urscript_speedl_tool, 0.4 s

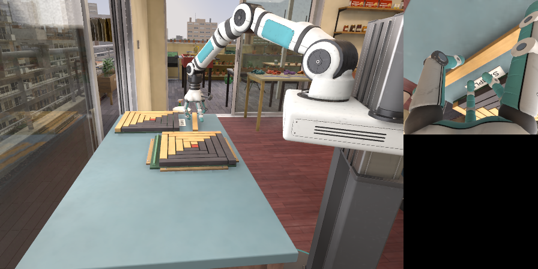R -29 384 1282, 1 100 0, -100 1 -4, 51, tips 0 -33 147, 113 -37 129, 19 27 146, -20 27 147, -112 -36 129. Base. Camera 424, 1 36 93, 100 -3 0

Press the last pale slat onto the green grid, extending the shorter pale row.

speedl(in_tool([0.000, -0.001, 0.044, 0.00, 0.00, 0.00]), a=5)
rq_move(214)
set_thumb([0.000, 0.021, 0.000])
set_index([0.000, 0.000, 0.000])
set_middle([-0.021, -0.028, 0.000])
set_ring([0.011, -0.014, 0.001])
set_little([0.000, 0.000, 0.000])
set_base([0.000, 0.000, 0.000])
